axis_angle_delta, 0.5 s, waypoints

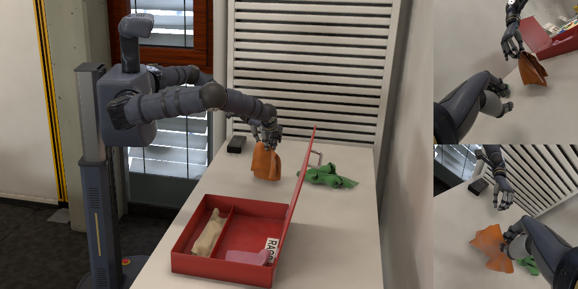R 584 38 961, 2 9 -100, 23 97 9, 0, tips 16 38 124, 20 53 125, 4 52 125, -12 48 122, -27 88 110. L 572 218 903, 25 -53 -81, -50 64 -58, 18, tips 15 -30 124, 21 -63 126, 4 -63 125, -12 -64 122, -28 -66 109. Base. Camera 482 -1882 1747, -5 92 -38, 100 6 0

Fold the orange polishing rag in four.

right position: 0.0 0.0 0.0; thumb: 0.2 2.0 -0.8; index: 0.0 -1.3 -0.5; middle: 0.1 -0.6 -0.3; ring: 0.0 0.0 0.0; little: 0.0 0.2 0.0
left position: -0.1 0.0 0.0; gripper: 1.8; thumb: 0.0 0.1 0.0; index: 0.0 0.0 0.0; middle: 0.0 0.0 0.0; little: 0.0 0.0 0.0
base: 0.0 0.0 0.0
